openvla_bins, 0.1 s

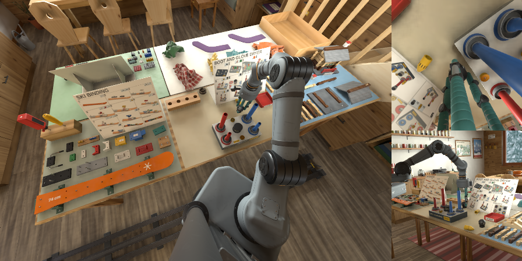R 296 -149 891, 0 42 91, 46 80 -38, 44. Base. Camera 828, 0 -44 -90

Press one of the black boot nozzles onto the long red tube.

119 130 112 128 128 128 61 128 128 128
